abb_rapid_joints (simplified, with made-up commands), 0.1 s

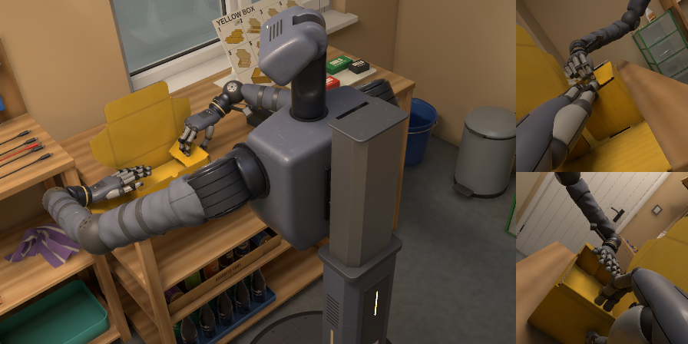R joints 53 23 -53 70 110 -63 -70, 569 -1 58, -1 46 -89, -2 89 46, 33, tips 15 25 124, 23 73 125, 6 73 125, -10 40 63, -21 40 57. L joints 52 40 -58 47 136 -84 -98, 557 232 -1, -7 -55 -83, -6 84 -54, 28, tips 51 -105 74, 27 -143 97, 5 -153 102, -18 -145 98, -39 -121 86. Torso joints 601. Base. Camera -693 670 1064, 64 -46 -62, -62 -78 -6
T_ROB_R: MoveAbsJ [53.1,23.5,-53.4,70.1,109.9,-63.3,-70.1], v10, fine, tool0;
T_ROB_R: g_MoveTo 33.4;
T_ROB_R: Set_thumb [15.4,24.7,123.5];
T_ROB_R: Set_index [23.2,72.9,125.0];
T_ROB_R: Set_middle [6.2,73.3,124.7];
T_ROB_R: Set_ring [-9.6,40.2,62.9];
T_ROB_R: Set_little [-21.2,39.9,57.0];
T_ROB_L: MoveAbsJ [52.0,39.7,-58.3,47.2,136.5,-83.7,-98.0], v10, fine, tool0;
T_ROB_L: g_MoveTo 27.8;
T_ROB_L: Set_thumb [51.1,-105.5,73.8];
T_ROB_L: Set_index [26.9,-143.1,96.7];
T_ROB_L: Set_middle [4.5,-153.4,102.0];
T_ROB_L: Set_ring [-18.0,-144.7,97.7];
T_ROB_L: Set_little [-39.5,-121.2,86.3];
Set_torso [600.5];
Set_base [0.0,0.0,0.0];

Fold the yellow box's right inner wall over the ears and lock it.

T_ROB_R: MoveAbsJ [54.3,23.0,-54.6,68.9,108.7,-64.0,-68.9], v50, fine, tool0;
T_ROB_R: g_MoveTo 27.8;
T_ROB_R: Set_thumb [15.4,27.3,123.5];
T_ROB_R: Set_index [22.9,69.9,124.7];
T_ROB_R: Set_middle [6.3,71.2,124.5];
T_ROB_R: Set_ring [-9.6,40.2,63.2];
T_ROB_R: Set_little [-20.9,40.0,57.1];
T_ROB_L: MoveAbsJ [51.8,38.6,-58.9,45.2,135.6,-83.8,-98.9], v100, fine, tool0;
T_ROB_L: g_MoveTo 30.3;
T_ROB_L: Set_thumb [49.9,-102.3,79.0];
T_ROB_L: Set_middle [4.7,-153.5,101.7];
T_ROB_L: Set_ring [-18.1,-144.8,97.6];
T_ROB_L: Set_little [-39.5,-120.0,88.4];
Set_torso [599.6];
